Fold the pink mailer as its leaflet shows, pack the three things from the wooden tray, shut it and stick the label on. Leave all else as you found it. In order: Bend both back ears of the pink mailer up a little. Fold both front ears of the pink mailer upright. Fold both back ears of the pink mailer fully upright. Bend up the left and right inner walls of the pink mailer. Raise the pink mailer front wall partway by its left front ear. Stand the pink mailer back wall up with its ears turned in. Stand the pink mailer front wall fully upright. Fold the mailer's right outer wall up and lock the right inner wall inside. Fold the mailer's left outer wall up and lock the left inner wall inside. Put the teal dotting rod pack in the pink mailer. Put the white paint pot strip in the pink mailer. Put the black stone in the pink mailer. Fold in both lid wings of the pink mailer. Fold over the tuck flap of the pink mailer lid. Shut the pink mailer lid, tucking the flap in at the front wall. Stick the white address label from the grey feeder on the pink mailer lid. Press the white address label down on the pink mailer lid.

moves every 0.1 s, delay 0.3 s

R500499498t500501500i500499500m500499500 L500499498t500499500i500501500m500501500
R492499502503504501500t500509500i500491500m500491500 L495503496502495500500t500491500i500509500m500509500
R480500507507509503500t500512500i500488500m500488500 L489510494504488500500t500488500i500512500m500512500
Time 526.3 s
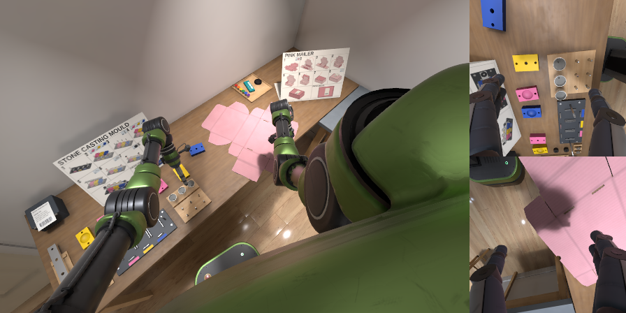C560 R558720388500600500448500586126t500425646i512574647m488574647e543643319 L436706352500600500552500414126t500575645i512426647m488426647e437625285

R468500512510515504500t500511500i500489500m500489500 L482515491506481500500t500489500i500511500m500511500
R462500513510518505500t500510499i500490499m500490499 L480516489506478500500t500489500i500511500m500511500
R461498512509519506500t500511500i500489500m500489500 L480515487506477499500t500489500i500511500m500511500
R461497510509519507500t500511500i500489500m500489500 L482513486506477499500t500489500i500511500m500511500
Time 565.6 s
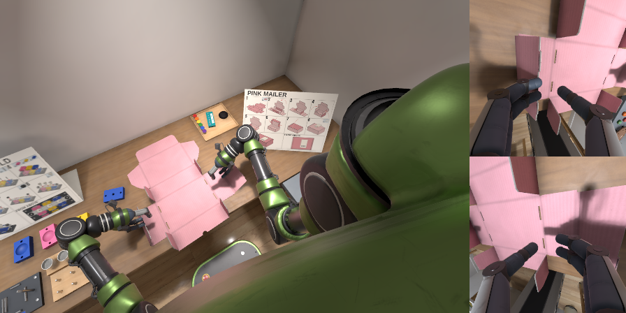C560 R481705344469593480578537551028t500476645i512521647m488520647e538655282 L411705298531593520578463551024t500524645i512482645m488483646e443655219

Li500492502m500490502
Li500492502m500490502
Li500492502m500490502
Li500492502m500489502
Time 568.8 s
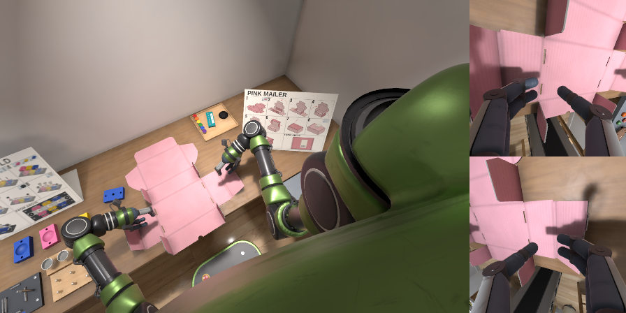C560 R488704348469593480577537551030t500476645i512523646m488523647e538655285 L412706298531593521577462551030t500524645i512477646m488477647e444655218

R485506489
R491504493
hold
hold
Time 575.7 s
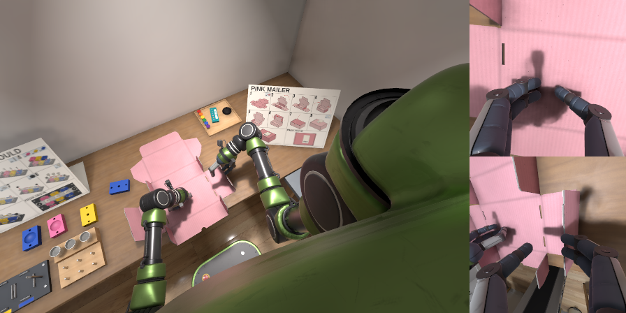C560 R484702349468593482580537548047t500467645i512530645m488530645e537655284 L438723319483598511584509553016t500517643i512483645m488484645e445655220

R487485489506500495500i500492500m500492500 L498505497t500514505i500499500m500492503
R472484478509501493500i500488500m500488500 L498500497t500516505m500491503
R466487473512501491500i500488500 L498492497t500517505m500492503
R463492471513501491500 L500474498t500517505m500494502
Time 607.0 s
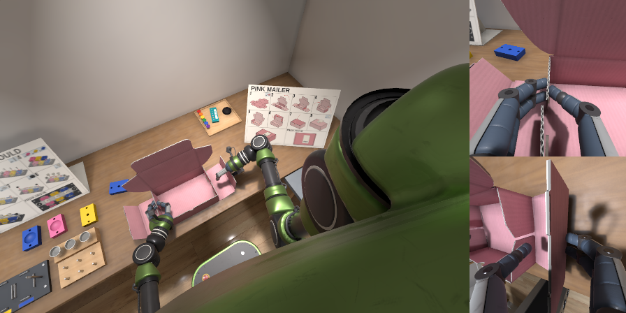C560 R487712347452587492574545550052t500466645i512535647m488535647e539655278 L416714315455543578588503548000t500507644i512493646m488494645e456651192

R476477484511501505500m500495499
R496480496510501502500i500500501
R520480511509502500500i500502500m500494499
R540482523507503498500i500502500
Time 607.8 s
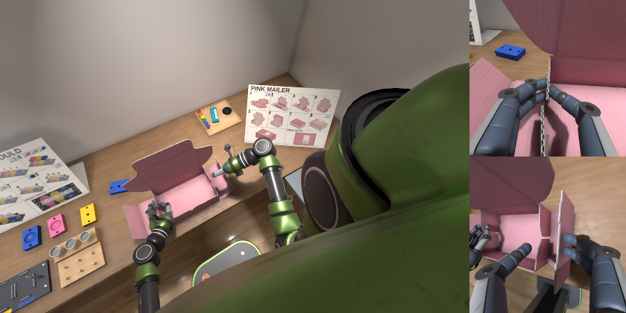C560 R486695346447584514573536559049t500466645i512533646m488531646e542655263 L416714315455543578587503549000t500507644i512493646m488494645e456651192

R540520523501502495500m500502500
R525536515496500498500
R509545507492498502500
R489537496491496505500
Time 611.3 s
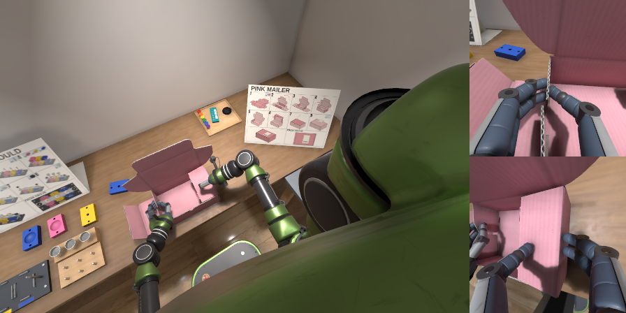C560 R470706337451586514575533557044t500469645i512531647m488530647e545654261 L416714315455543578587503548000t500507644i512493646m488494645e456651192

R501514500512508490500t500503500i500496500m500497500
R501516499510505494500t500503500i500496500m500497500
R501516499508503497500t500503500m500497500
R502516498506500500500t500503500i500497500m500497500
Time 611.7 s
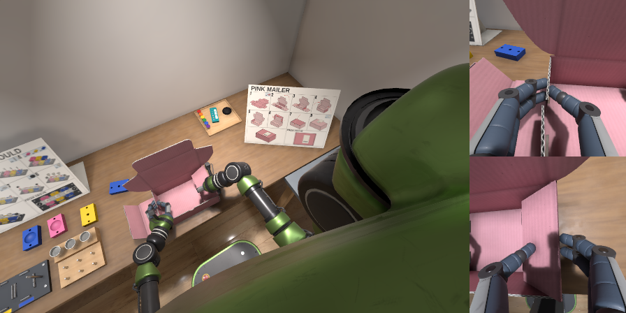C560 R471710336473590533586507551036t500473644i512526646m488526646e552653258 L416714315455543578587503548000t500507644i512493646m488494645e456651192

R502513497504499503500t500503500i500497500m500497500
R502510497503499505500t500503500i500497500
R501507498503499504500t500504499i500496499m500497499
Rt500505499i500495499m500496499
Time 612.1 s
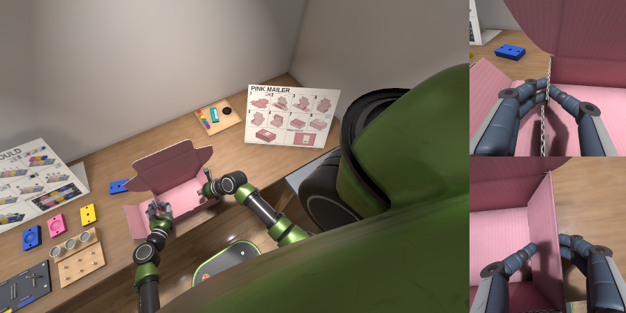C560 R472715336479587544588497547031t500476644i512523646m488523646e556652257 L416714315455543578587503548000t500507644i512493646m488494645e456651192

Rt500506499i500494499m500495499
R500502499t500506499
Ri500493498m500495499
Rt500504500i500495499m500497500
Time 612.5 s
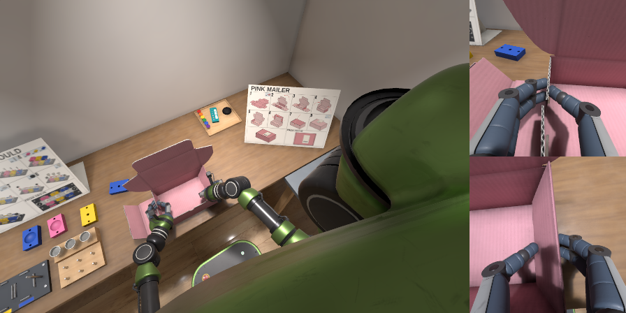C560 R472717335474585547588500548027t500477644i512521646m488522646e557652254 L416714315455543578587503548000t500507644i512493646m488494645e456651192

Rt500502500i500497499m500498500
Rt500509497i500491497m500493498
Rt500511496i500490497m500492497
R499502500t500512496i500489497m500490497
Rt500512496i500488496
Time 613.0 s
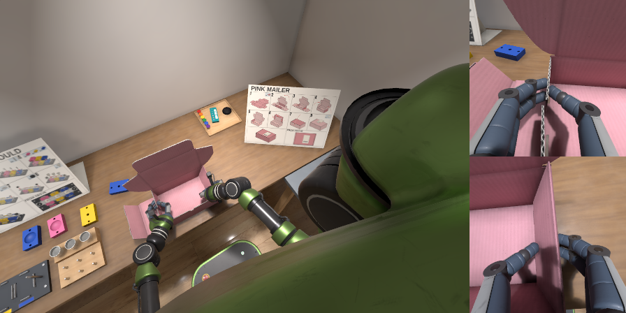C560 R472717335474584547588500548026t500478645i512521646m488521646e557651254 L416714315455543578587503548000t500507644i512493646m488494645e456651192

R499501500t500512496m500490497
R500501501i500487496m500490497
R501501502t500513495m500489497
R502501502t500514495i500487496m500489497
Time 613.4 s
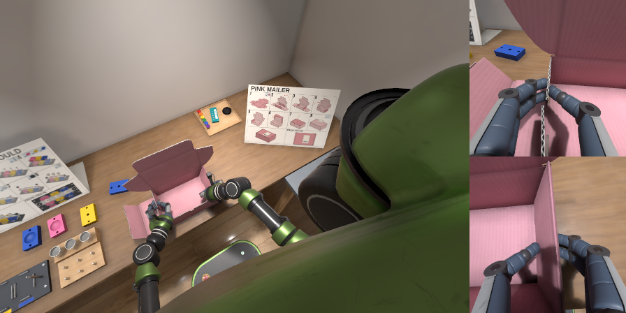C560 R472717335474584547588500548023t500480644i512520646m488520645e557651254 L416714315455543578587503548000t500507644i512493646m488494645e456651192

R503501502t500516494i500487496m500489497
R503501502
Rt500518493i500487496m500490497
R501500502t500520492m500490497
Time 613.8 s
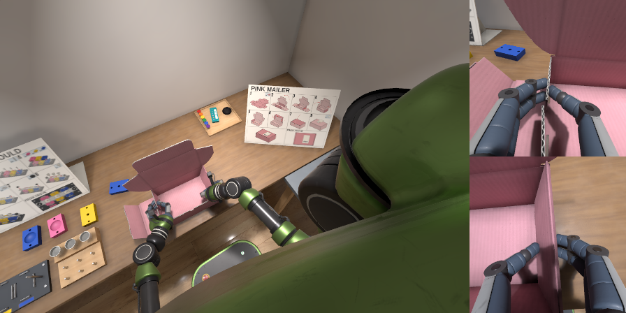C560 R473717335474585547588500548021t500480644i512518645m488518645e557651254 L416714315455543578587503548000t500507644i512493646m488494645e456651192

hold
Rt500521491i500488496m500490497
hold
Rt500519493i500486495m500489496
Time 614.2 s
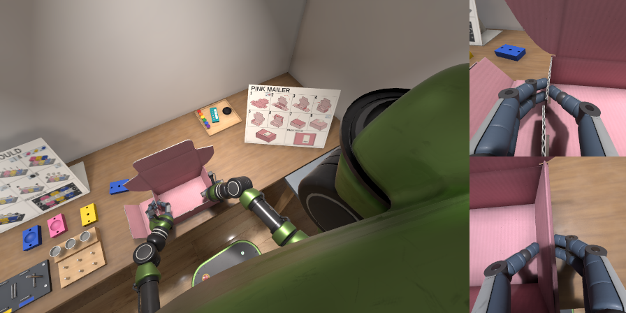C560 R474718335474585547588500548019t500480644i512515645m488515645e557651254 L416714315455543578587503548000t500507644i512493646m488493646e456651192

Rt500513501
hold
hold
Rt500513498
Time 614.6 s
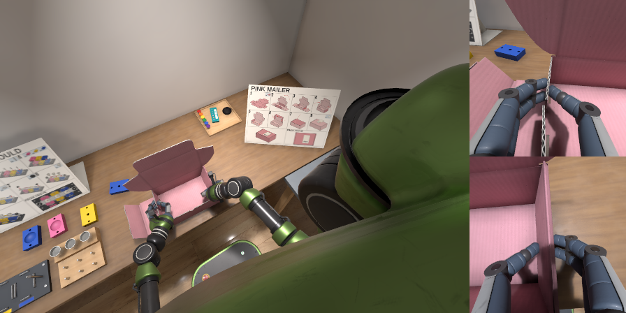C560 R474718335475585547588500548018t500480644i512515645m488515645e557651254 L416714315455543578587503548000t500507644i512493646m488493646e456651192

Rt500513498
Rt500514498
hold
hold
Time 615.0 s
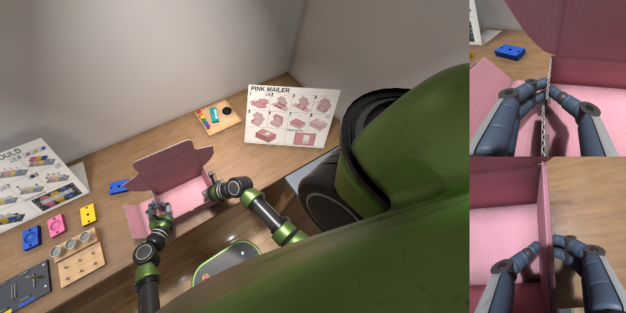C560 R474717335474585546587500549016t500481648i512514645m488514645e557651253 L416714315455543578587503548000t500507644i512493646m488493646e456651192

hold
Rt500511496i500492497m500496498
Rt500522491i500495499m500496500
Rt500532483i500487495m500488496
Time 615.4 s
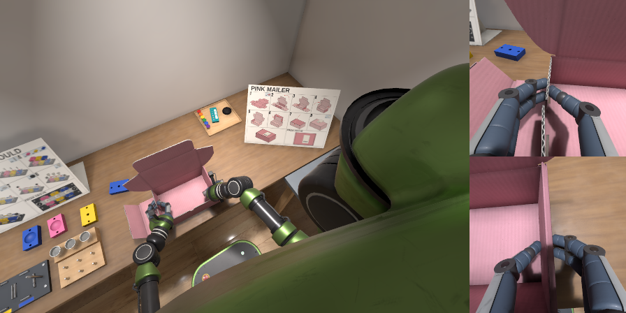C560 R474717335474585546587500549014t500483650i512514645m488514645e557651253 L416714315455543578587503548000t500507644i512493646m488493646e456651192

Rt500539477i500479491m500480492
Rt500536478i500478490m500479490
Rt500534480i500478490
hold
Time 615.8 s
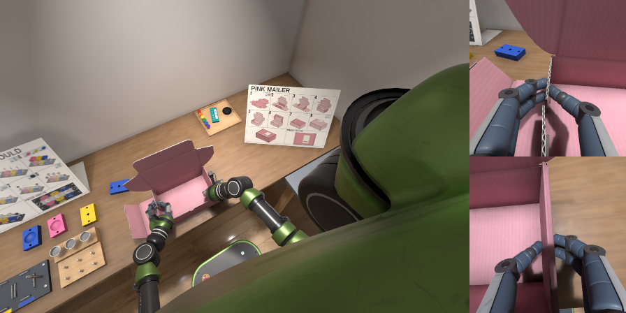C560 R474717335474585546587500549012t500486648i512515646m488515646e557651254 L416714315455543578587503548000t500507644i512493646m488493646e456651192

hold
R499501502 L501510498t500481490i500516492m500516493
R499502502 L501506498t500493497i500506498m500506498
L500502499t500501500i500499500m500499500
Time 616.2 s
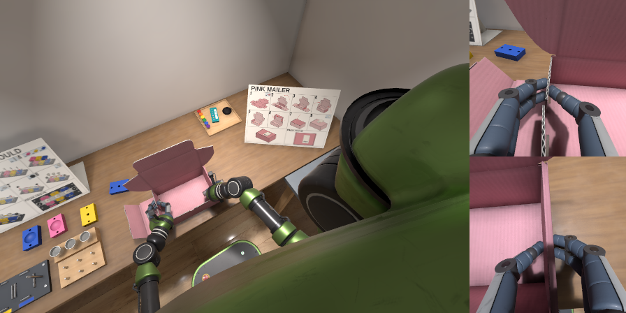C560 R474718335474585547587500548009t500488647i512514645m488514645e557651253 L416714315455543578587503548000t500507644i512493646m488493646e456651192

R500503501 L500499499t500502500i500498500m500498500
L500498500t500503500i500497500m500497500
Lt500503499i500496499m500496499
Lt500511500i500489500m500489500
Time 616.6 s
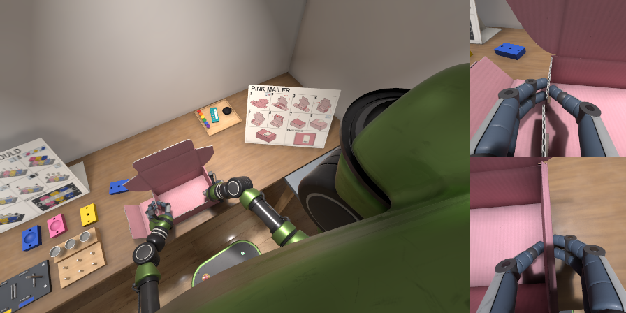C560 R474718335474585547587500548009t500488647i512514645m488513644e557651253 L416714315456545578587501549000t500509644i512492647m488492646e456651192

L501499500501501501500t500509501m500490500
L500495501495501497500t500508501
L500491502488502493500t500503501m500497501
L498487503482501490500
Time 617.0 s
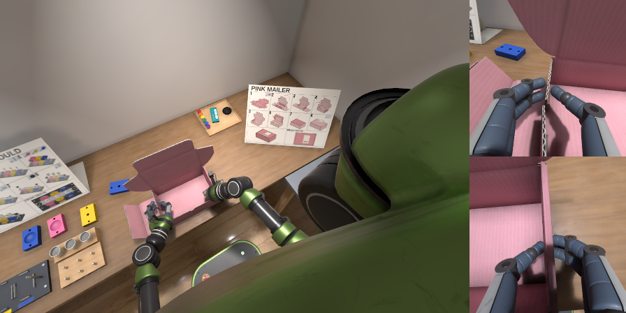C560 R474718335474585547587500548008t500488647i512513645m488513644e557651253 L416713315456542579587500549013t500515644i512486646m488486646e457651192

L498486503479501489500
Rt500532482i500479491 L497484503478501489500t500501500
L497481503478501489500
L498475502478500488500
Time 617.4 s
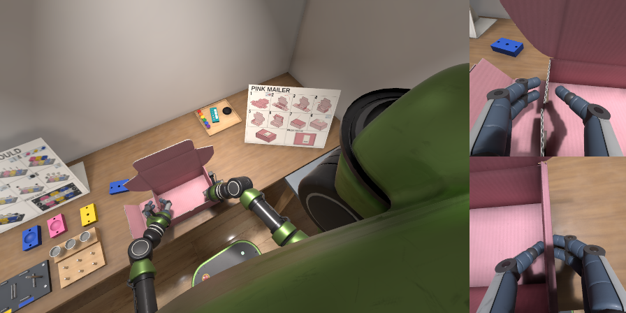C560 R474718335475585547587500548008t500488647i512513645m488513644e557651253 L416710315461556573588500547023t500521645i512480647m488480647e457651192

L500470501479499488500
L507470504483497485500
L515476509489494482500
L522484514494490480500
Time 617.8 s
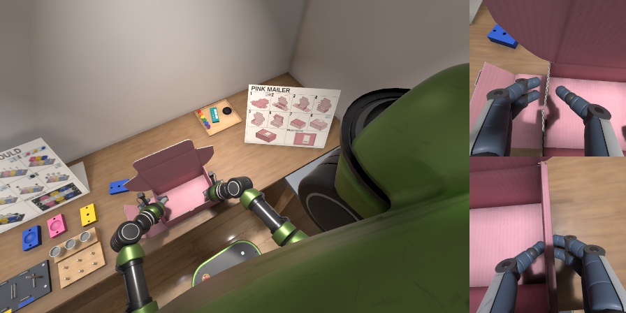C560 R474718335475585547587500548008t500489647i512513645m488513644e557651253 L416704316471578556589500546024t500521645i512480647m488480647e455653198

L526491516498488480500
L528494517500487479500
L528496517501487479500
L528496518501487479500
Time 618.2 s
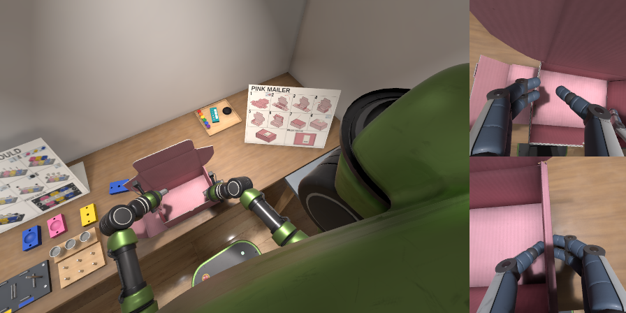C560 R474718335475585547587500548008t500489647i512513645m488513644e557651253 L421696318484589543584489554024t500521645i512480647m488480647e451654206

L528496518501487479500
L528496518501487480500
Rt500531483i500478490m500480491 L528497517501487480500
L528497517501487480500
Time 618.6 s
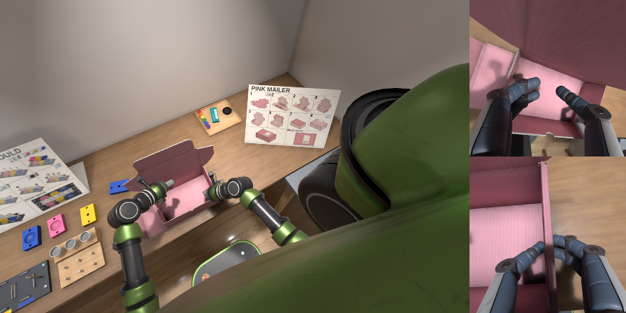C560 R474718335475585547587500548008t500489647i512513645m488513644e557651253 L431695324500591542569470566024t500521645i512480647m488480647e449655208

L528497517501487479500
L528496517501487479500
L528496517501487479500
L528496517501487480500
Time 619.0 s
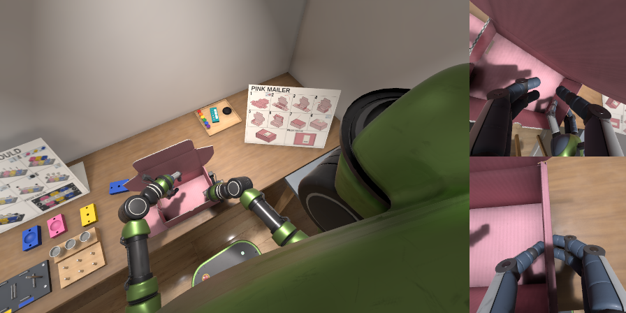C560 R474718335475585547587500548008t500489647i512513644m488513644e557651253 L441694330515589544549455575024t500521645i512480647m488480647e448655210

L530497519501488480500
L536501523501490485500
L543506528501493489500
L546515529
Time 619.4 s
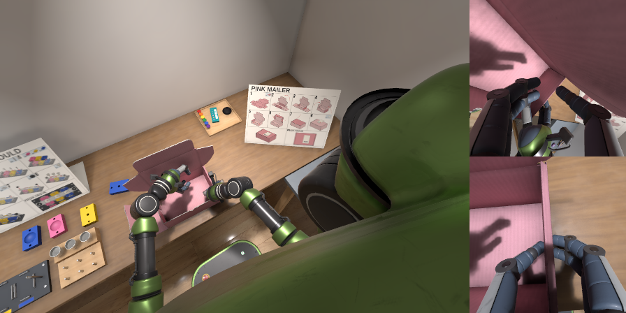C560 R474718335475585547587500548007t500489647i512513644m488513644e557651253 L451692337529583548524445580024t500521645i512480647m488480647e447655211

L543520527
L529521518
L514517509
L503513502
